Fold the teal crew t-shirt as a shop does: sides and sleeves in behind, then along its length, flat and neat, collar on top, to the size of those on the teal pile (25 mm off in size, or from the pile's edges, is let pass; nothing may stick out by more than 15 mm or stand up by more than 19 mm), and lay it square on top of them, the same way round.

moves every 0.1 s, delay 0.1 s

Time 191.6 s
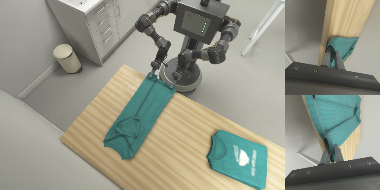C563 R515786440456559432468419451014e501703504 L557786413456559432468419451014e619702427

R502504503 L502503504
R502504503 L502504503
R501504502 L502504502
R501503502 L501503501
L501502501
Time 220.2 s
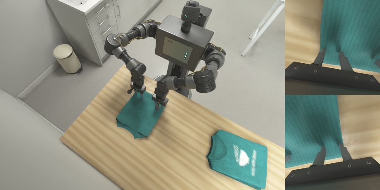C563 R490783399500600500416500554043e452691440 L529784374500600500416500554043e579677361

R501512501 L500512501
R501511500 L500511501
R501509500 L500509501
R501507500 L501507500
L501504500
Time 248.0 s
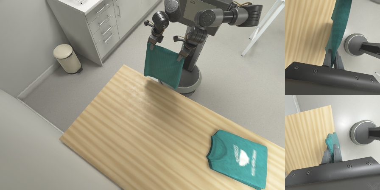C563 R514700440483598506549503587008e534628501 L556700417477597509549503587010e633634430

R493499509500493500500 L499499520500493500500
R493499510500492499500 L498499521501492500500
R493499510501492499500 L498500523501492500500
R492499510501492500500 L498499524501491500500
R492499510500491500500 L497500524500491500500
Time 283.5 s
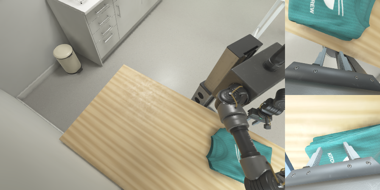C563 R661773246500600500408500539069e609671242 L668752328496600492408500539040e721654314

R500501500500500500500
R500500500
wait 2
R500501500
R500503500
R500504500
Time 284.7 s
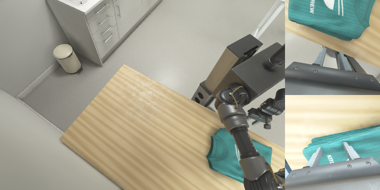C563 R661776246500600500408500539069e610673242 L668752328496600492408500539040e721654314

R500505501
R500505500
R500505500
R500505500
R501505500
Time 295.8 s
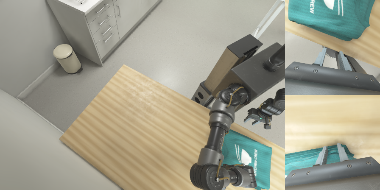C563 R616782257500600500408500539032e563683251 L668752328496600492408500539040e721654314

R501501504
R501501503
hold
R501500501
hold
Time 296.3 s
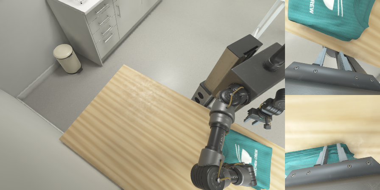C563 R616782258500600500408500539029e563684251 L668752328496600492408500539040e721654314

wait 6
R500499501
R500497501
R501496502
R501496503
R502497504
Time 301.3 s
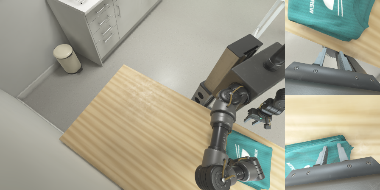C563 R619774263500600500408500539031e566679250 L668752328496600492408500539040e720654314

R500507501500500500497
R500507501500500500496
R500506501
R500506500500500500503
R500506500
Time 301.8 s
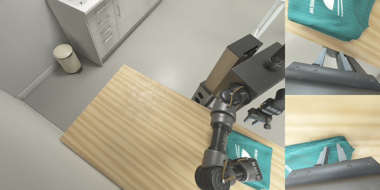C563 R619777263500600500408500539027e567681250 L668752328496600492408500539040e720654314

R500507500
R500506500
R500506500
R500507500
R500508500
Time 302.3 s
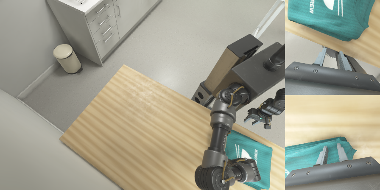C563 R619780263500600500408500539030e567683249 L668752328496600492408500539040e720654314

R500500500
hold
hold
hold
hold
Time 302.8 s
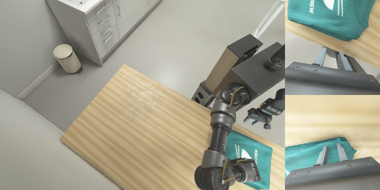C563 R619780263500600500408500539030e567683249 L668752328496600492408500539040e720654314

hold
R500500500
R500490500
R501480500
R507480497
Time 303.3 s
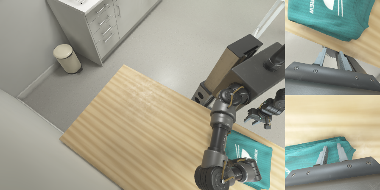C563 R619776263500600500408500539030e566681250 L668752328496600492408500539040e720654314

R514487495
R522493491
R527496489
R530497487
R530499488
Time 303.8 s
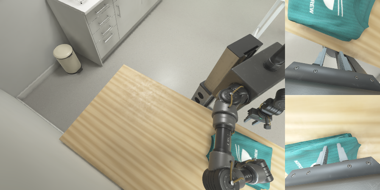C563 R629772259500600500408500539030e576678246 L668752328496600492408500539040e720654314

R526500490
R521501493e519497494
R512501496e511497497
Re505498499
hold
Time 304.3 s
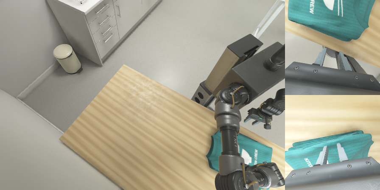C563 R637773255500600501408500539030e584677244 L668752328496600492408500539040e720654314

hold
R500500500
R500502500
R500504500
R500506500
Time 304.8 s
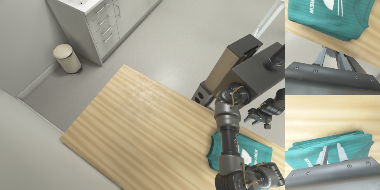C563 R637773255500600500408500539030e584677244 L668752328496600492408500539040e720654314

R500506500
R500506500
R500506500
R500506500
R500507500
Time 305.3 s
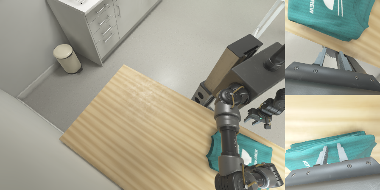C563 R637776255500600500408500539030e585679244 L668752328496600492408500539040e720654314

R500506500
R500506500
R500507500
R500507500499499499500
R500507500
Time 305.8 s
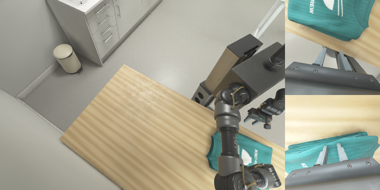C563 R637779255500600500408500539030e585682243 L668752328496600492408500539040e720654314

R499507500
R500508500
R500509500
R500500500
hold
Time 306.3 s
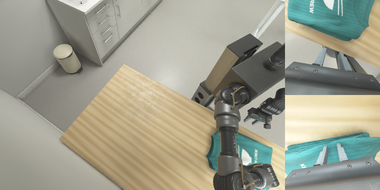C563 R637780255501600499408501538029e585683243 L668752328496600491408500539040e720654314

hold
hold
hold
hold
R500490500
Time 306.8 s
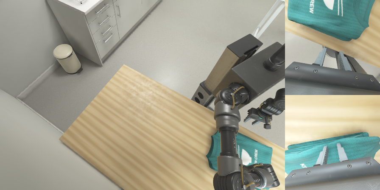C563 R637780255501600499408501538030e584682243 L668752328496600492408500539040e720654314

R501480500
R507479498
R514487496
R522493492
R527495489
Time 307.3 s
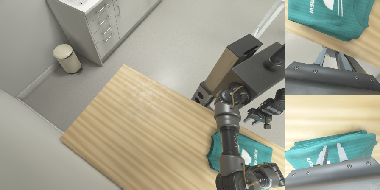C563 R642773254501600499408501538030e588678243 L668752328496600492408500539040e720654314

R530497488
R530498488
R526500490
R520501492
R511502496e513498500
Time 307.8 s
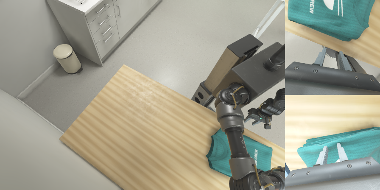C563 R654772249500600500408501538030e598677242 L668752328496600492408500539040e720654314

R505501498500500500500
hold
hold
hold
R500501501
R499503501
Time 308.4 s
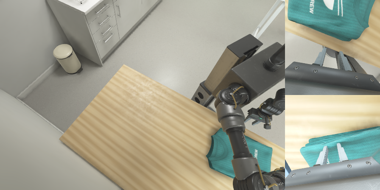C563 R656772248500600500408501538030e601677242 L668752328496600492408500539040e721654314

R499505500
R500507500
R500507500
R500507501
R500506500
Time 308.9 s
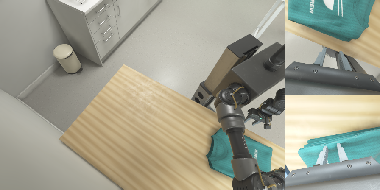C563 R656775248500600500408501538030e602679241 L668752328496600492408500539040e721654314

R500506500
R500506500
R500506501
R500506501500501500500
R500506500
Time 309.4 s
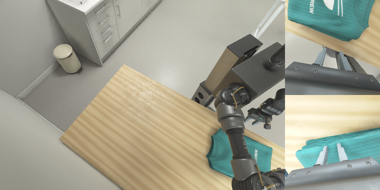C563 R656778248500600500408500539030e602681241 L668752328496600492408500539040e721654314

R500507500
R500507500
R500508501
R500509501
R500500500
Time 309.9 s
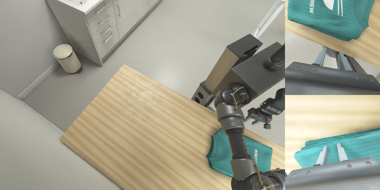C563 R655780248500600499408501539030e602682241 L668752328496600491408500539040e720654314

hold
hold
hold
hold
hold
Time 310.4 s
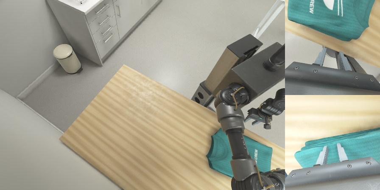C563 R655779248500600500408500539030e602682241 L668752328496600492408500539040e721654314

R501490500
R502480500
R507479498
R513487496
R522493492
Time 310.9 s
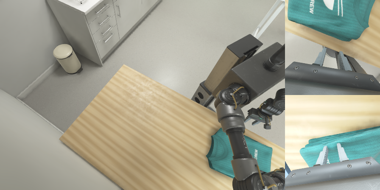C563 R658773247501600500408501539030e603678241 L668752328496600492408500539040e721654314

R528495489
R531497488
R530499489
R525501491
R520502492
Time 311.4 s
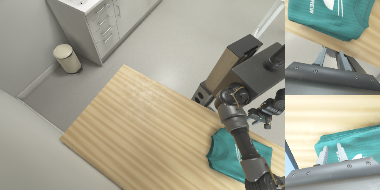C563 R670772242500600500408500539030e613678242 L668752328496600492408500539040e721654314

R511501495
R505500498
hold
hold
hold
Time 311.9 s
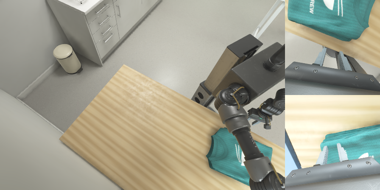C563 R674772241500600500408500539030e619678242 L668752328496600492408500539040e721654314

R500502500
R500504500
R499506500
R500506500
R500506501
R500506501
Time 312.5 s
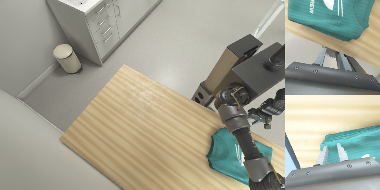C563 R674775240500600500408500539030e619680242 L668752328496600492408500539040e721654314

R500507501
R500507500e504502501
R500506500
R500506500
R500506500
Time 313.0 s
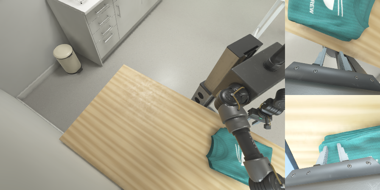C563 R674778241500600500408500539030e620681242 L668752328496600492408500539040e720654314

R500507500
R500506500
R500507500
R500508500500500501500
R500509500
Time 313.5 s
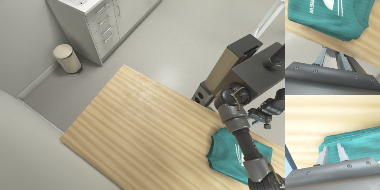C563 R674780241501600500408501539030e620683242 L668752328496600492408500539040e720654314

R500500500500500500500
hold
hold
hold
hold
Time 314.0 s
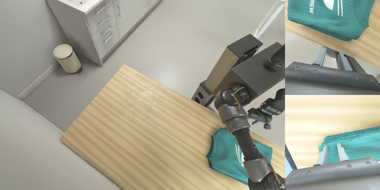C563 R674780240500600500408500539030e620683242 L668752328496600492408500539040e720654314

hold
R500490500501500501500
R500480501
R504479504
R507486508
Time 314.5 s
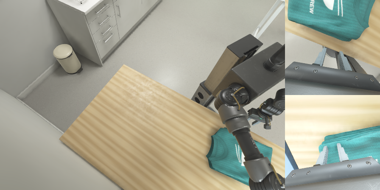C563 R674776240500600500408500539030e620680242 L668752328496600492408500539040e721654314

R510492512
R511495513
R511499512
R510501510
R506502507
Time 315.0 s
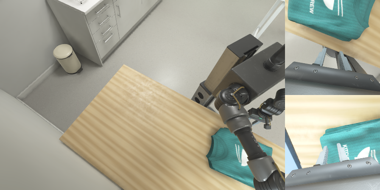C563 R679772246499600500408499539030e624678243 L668752328496600492408500539040e721654314

hold
hold
hold
R500497500500498500500
R500493500500495500500
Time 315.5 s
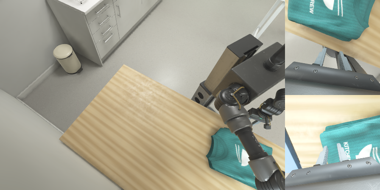C563 R680772247500600500408499539030e625679243 L668752328496600492408500539040e720654314

R499487500500492500500
R497483501500489500500
R495480502500486500500
R492478504500484500500
R489478505500483500500e488478501
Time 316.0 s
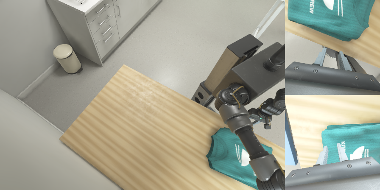C563 R679765248500600500403500523030e624674243 L668752328496600492408500539040e720654314

R487479506500483500500e487475502
R484480508500482500500e487471504
R481482509500482500500e482476503
R477484510500482500500e479482502
R474486511500482500500
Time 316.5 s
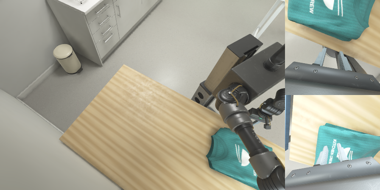C563 R671756251500600499400500493030e617662245 L668752328496600492408500539040e721654314

R471488513500482500500
R469490514500482500500
R466492515501483500500
R464493516501483500500
R466496516500485501500
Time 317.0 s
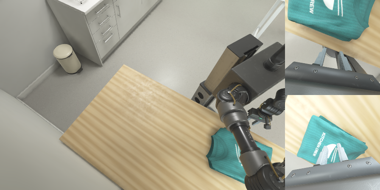C563 R655750259501600500408501461030e600658245 L668752328496600492408500539040e720654314

R470497514500487501500
R477499511500490501500e481497503
R484499507500493500500e485497503
R492499504
hold
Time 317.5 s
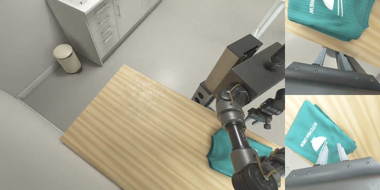C563 R644749263501600499415500448030e591656247 L668752328496600492408500539040e721654314

hold
hold
B500500498
B499500492
B498500484
